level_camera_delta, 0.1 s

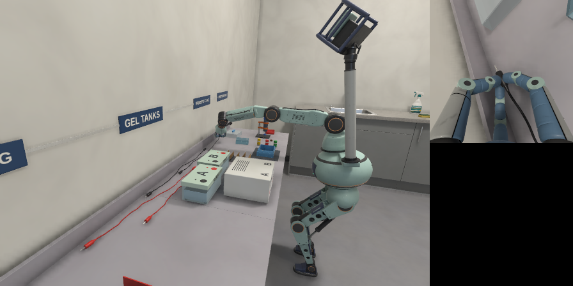R 53 492 1859, -5 70 71, 7 71 -70, 7, tips 0 -9 143, 12 4 144, -13 4 144. Base. Camera 542, 1 29 96, 100 -3 0

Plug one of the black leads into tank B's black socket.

R501493498500500500493t500503499i486497493m513497493 B500500500
